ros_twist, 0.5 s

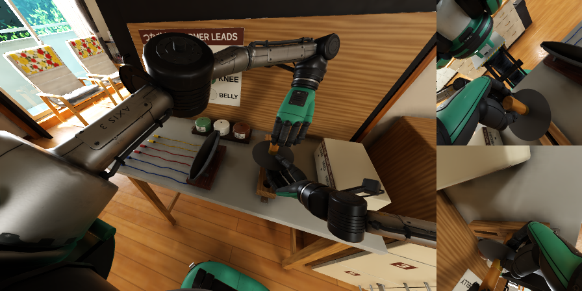R 472 -16 93, 76 64 3, 9 -6 -99, 11, tips 14 26 124, 20 53 125, 5 53 124, -12 49 122, -28 50 110. L 493 3 174, 1 0 -100, 99 -14 1, 18, tips 14 -30 124, 21 -67 126, 4 -59 124, -12 -59 121, -28 -61 110. Base. Camera 140 33 465, 64 30 -71, 38 -92 -5

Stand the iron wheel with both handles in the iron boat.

right_twist: {linear: {x: 0.000, y: 0.000, z: 0.000}, angular: {x: 0.00, y: 0.00, z: 0.00}}
right_gripper: {position: 0.000}
right_thumb: {thumb_x: 0.005, thumb_y: 0.032, thumb_z: -0.020}
right_index: {index_x: -0.001, index_y: -0.020, index_z: -0.011}
right_middle: {middle_x: 0.000, middle_y: -0.011, middle_z: -0.003}
right_ring: {ring_x: 0.002, ring_y: -0.006, ring_z: -0.001}
right_little: {little_x: 0.002, little_y: -0.002, little_z: 0.000}
left_twist: {linear: {x: 0.000, y: 0.007, z: 0.041}, angular: {x: -0.01, y: 0.00, z: 0.06}}
left_gripper: {position: 0.025}
left_thumb: {thumb_x: -0.002, thumb_y: 0.023, thumb_z: 0.004}
left_index: {index_x: 0.000, index_y: -0.024, index_z: 0.005}
left_middle: {middle_x: 0.000, middle_y: -0.006, middle_z: 0.001}
left_ring: {ring_x: 0.000, ring_y: -0.007, ring_z: 0.000}
left_little: {little_x: 0.000, little_y: -0.007, little_z: 0.000}
cmd_vel: {linear: {x: 0.000, y: 0.000}, angular: {z: 0.000}}
